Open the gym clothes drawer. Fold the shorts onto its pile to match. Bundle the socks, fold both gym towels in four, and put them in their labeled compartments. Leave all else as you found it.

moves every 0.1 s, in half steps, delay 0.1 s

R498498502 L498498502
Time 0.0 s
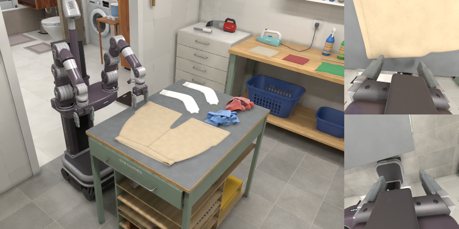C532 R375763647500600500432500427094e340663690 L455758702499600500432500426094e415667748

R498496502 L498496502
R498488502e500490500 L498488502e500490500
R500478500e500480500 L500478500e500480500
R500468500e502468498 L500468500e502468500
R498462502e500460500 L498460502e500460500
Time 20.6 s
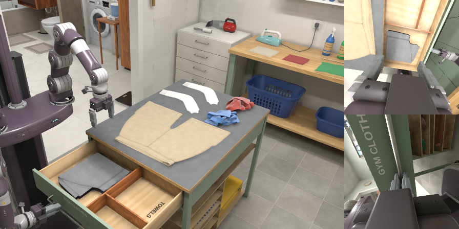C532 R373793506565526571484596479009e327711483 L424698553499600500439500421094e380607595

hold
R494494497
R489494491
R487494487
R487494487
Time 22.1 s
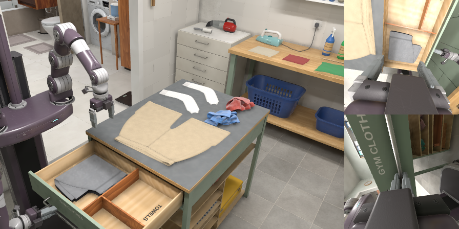C532 R370793502566526571485597479010e323712481 L424698553499600500439500421094e380607595

R478496476
R473496470
hold
hold
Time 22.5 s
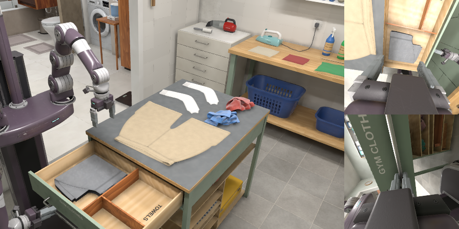C532 R369792501566525571485597480010e322713481 L425699554499600500439499421094e380607595

hold
hold
R482500478500500504526
hold
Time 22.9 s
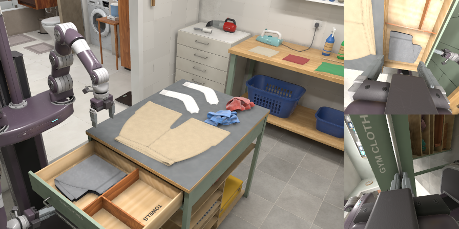C532 R368792501566524571486597480010e321714481 L424699553499600500439499421094e380607595

hold
R498498498
hold
hold
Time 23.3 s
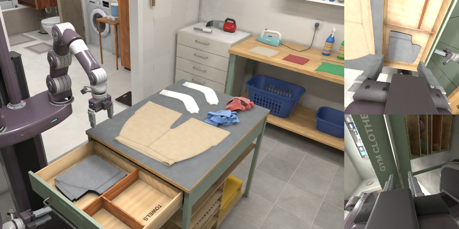C532 R365792497566525571484597481036e319713479 L423698552500600500439500421094e380607595

hold
hold
hold
hold
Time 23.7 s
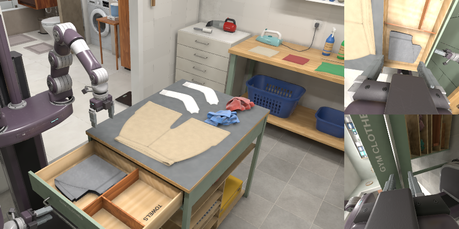C532 R366792498566525571484597481036e320713480 L424698553499600500439500421094e381607595

hold
R502498504
hold
hold
